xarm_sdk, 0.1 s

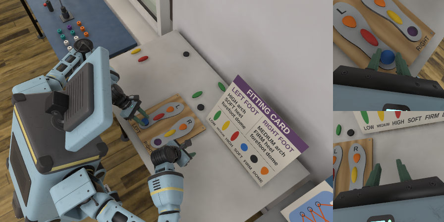R 516 -270 111, 68 8 -73, 12 -99 0, 39. L 441 9 45, 39 -58 -72, -84 -55 -1, 36. Base. Camera 198 -644 1237, 26 46 -85, 85 -53 -3
right.set_servo_cartesian([516.4, -269.9, 111.5, 179.9, -43.1, 6.8])
right.set_gripper_position(304)
left.set_servo_cartesian([441.0, 9.3, 45.3, -179.2, -44.2, -57.5])
left.set_gripper_position(278)
base.move(0.0, 0.0, 0.0)

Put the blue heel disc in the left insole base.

right.set_servo_cartesian([516.2, -269.9, 111.4, 179.9, -43.1, 6.8])
left.set_servo_cartesian([441.0, 9.3, 43.3, -179.2, -44.2, -57.5])
left.set_gripper_position(214)
base.move(0.2, 0.1, 0.0)
